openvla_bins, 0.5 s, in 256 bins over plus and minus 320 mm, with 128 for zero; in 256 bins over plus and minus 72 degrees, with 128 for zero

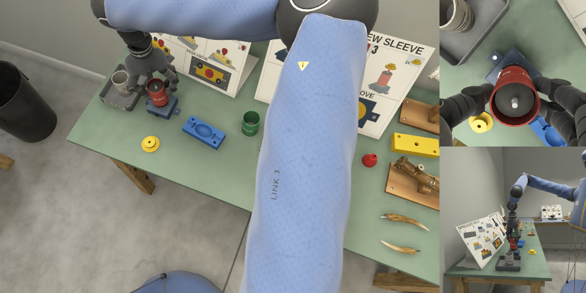R -197 -176 945, 1 39 92, 95 -28 11, 45, tips 0 -34 176, 15 34 178, -15 34 178. Base. Camera 901, -2 -40 -92

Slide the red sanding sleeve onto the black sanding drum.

128 129 132 128 128 128 84 128 122 129 128 134 129 128 133 129 128 128 128
